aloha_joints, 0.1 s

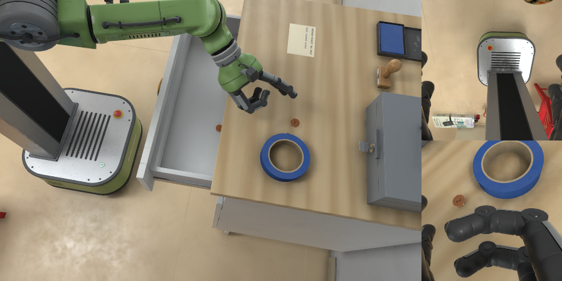R joints -19 21 39 26 119 70 -31, 741 -119 63, 64 -39 -67, -65 -74 -19, 36, tips 18 -74 147, 18 -22 98, -18 -22 98, -18 -74 146. L joints -15 -51 95 74 106 163 -148, 371 119 150, 0 0 -100, 0 -100 0, 126, tips 18 74 147, 18 -74 147, -18 -74 147, -18 74 147. Torso joints 800. Camera 666 -472 719, -5 37 -93, 99 17 2
[-0.270, -0.891, 1.665, 1.285, 1.857, 2.847, -2.585, 1.00, 0.018, 0.074, 0.147, 0.018, -0.074, 0.147, -0.018, -0.074, 0.147, -0.018, 0.074, 0.147, -0.338, 0.372, 0.686, 0.462, 2.074, 1.221, -0.544, 0.29, 0.018, -0.074, 0.147, 0.018, -0.022, 0.098, -0.018, -0.022, 0.098, -0.018, -0.074, 0.146, 0.800]

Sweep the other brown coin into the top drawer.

[-0.270, -0.895, 1.667, 1.287, 1.857, 2.849, -2.585, 1.00, 0.018, 0.074, 0.147, 0.018, -0.074, 0.147, -0.018, -0.074, 0.147, -0.018, 0.074, 0.147, -0.335, 0.413, 0.647, 0.444, 2.083, 1.193, -0.525, 0.29, 0.018, -0.074, 0.147, 0.018, -0.022, 0.097, -0.018, -0.022, 0.097, -0.018, -0.074, 0.147, 0.800]
